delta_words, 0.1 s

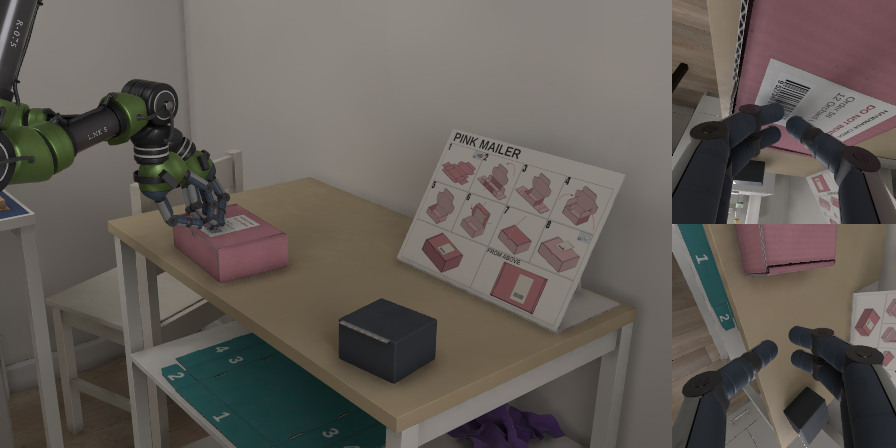R -245 510 1418, 52 79 33, 66 -62 42, 10, tips 0 -14 146, 12 13 147, -12 13 146. L -250 589 1612, 38 86 -35, 65 2 76, 2, tips 0 11 145, 12 -8 146, -12 -9 147. Base. Camera 1481, 0 35 94, 100 0 0

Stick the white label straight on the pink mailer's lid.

R down 1 tipaway 0t500500500i500500500m500500500 L up 8 away 1 tipaway 0 open 1t500500500i500499501m500499500 B500500500
